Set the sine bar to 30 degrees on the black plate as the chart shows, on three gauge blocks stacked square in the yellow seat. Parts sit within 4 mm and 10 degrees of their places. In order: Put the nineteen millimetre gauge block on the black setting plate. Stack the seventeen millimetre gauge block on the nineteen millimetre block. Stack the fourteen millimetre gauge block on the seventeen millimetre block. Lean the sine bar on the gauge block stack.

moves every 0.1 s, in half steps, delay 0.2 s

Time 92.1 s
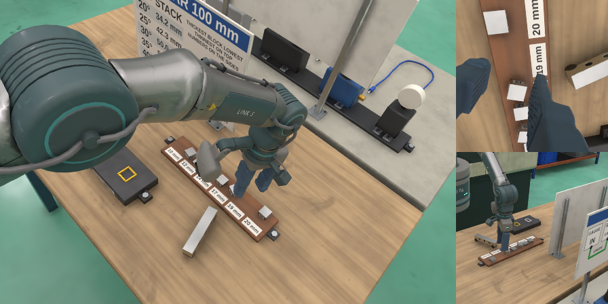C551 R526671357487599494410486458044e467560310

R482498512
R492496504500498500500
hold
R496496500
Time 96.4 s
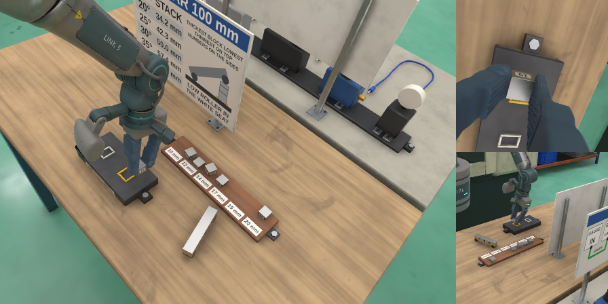C551 R462671364490597478433477430023e435535326

R492514498
hold
hold
hold
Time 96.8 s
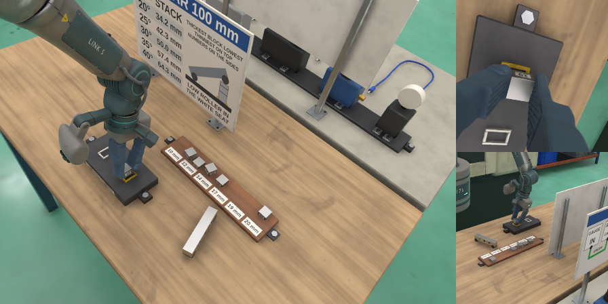C551 R457675364489597477433476430023e434537328

hold
hold
R500498498
R500500498
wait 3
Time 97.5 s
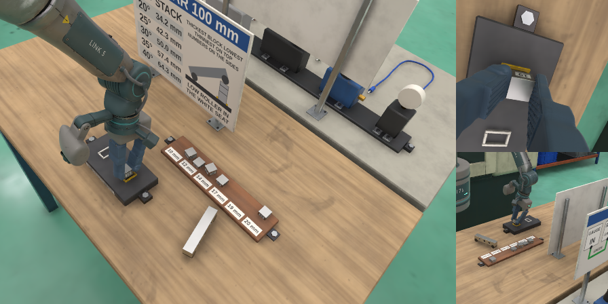C551 R458676364489597478433476430023e434537328

R500498502498502500500
R502502506
R502506506
R500506502
R498504502
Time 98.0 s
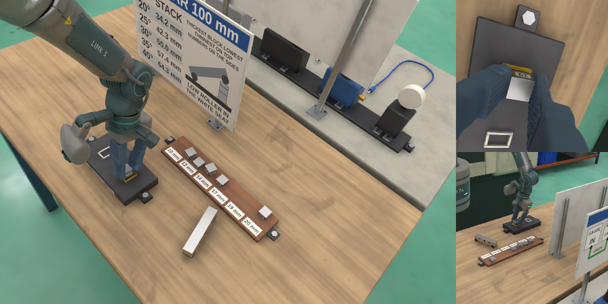C551 R458676365489597477432475430023e435539329

R498502504502500500500
R500504502512500502500
R500506498522500502500
R500502498518500500500
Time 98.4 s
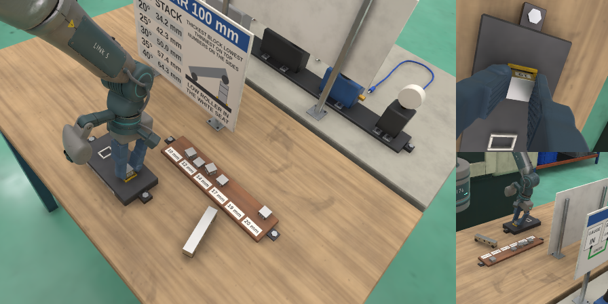C551 R458678366489597478432476430023e435540328

hold
hold
R500498498500500500521
hold
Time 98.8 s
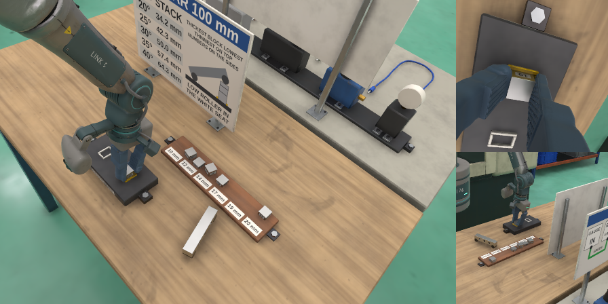C551 R458679365488598487433482428023e436537326

hold
hold
R500496500
R498488498
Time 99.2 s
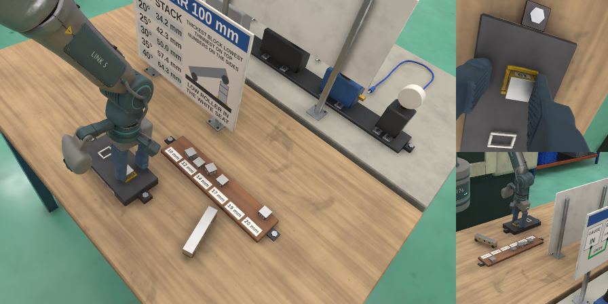C551 R458679365488598487433482428044e436537326

R498476498
R504462500
R516452508500502498500
R540460523502506498500
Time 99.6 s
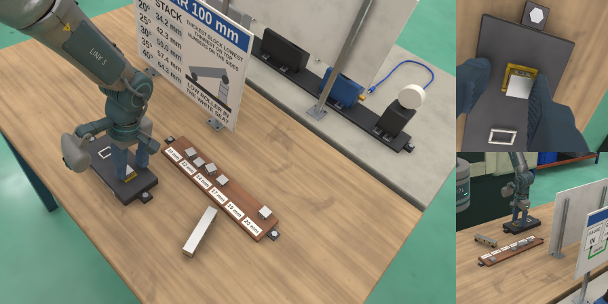C551 R458675365488598487433482428044e435534325

R559476535504508498500
R573494543504512496500
R579506547504514494500
R579510547504514494500
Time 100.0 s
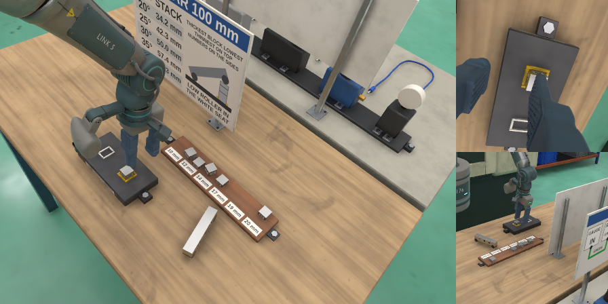C551 R468669372489599490429485431044e439537324

R575510545506512494500
R565508539506510494500
R552506531504510496500
R534504521502506496500
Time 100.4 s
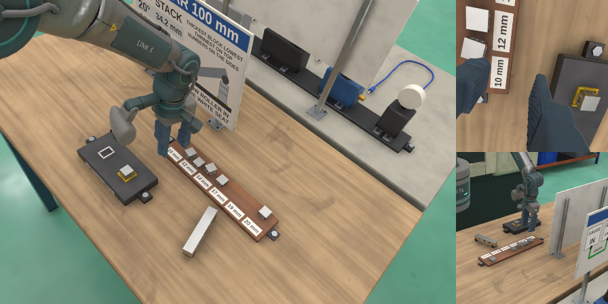C551 R487672383492599494422490439044e446549326

R520502512502504496500
hold
R500496500
hold
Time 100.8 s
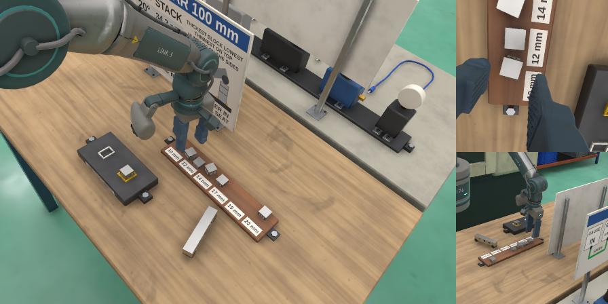C551 R492673386493600495419491442044e448554327

hold
R500510500
R502522502
R504538504
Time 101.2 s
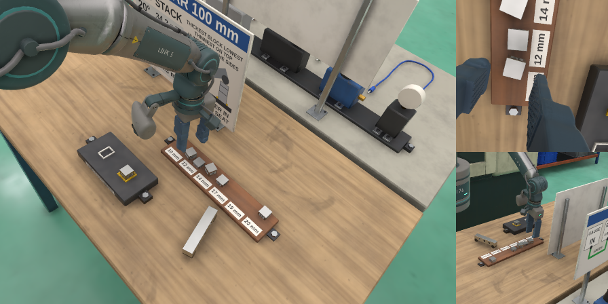C551 R492673386493600495419492442044e448554327

R504544504
R502536502
R500520500
R500506500
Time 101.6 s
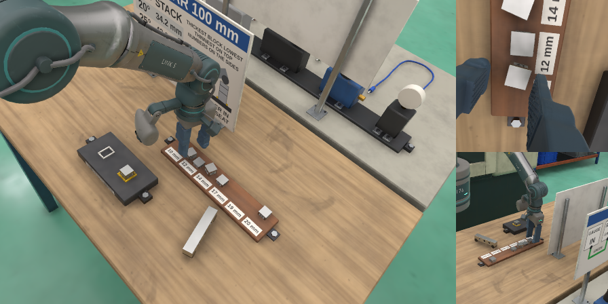C551 R493681387493600495419491442044e450562329

R498500498
hold
hold
hold
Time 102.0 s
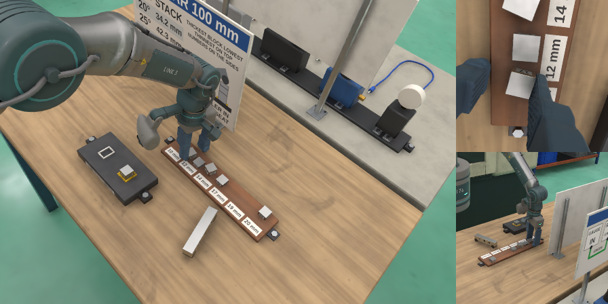C551 R494683388493600495419492442044e450563329

hold
R498498498500500500460
R498498498500500500460
R498498498500500500460
hold
R498496498502500500472
hold
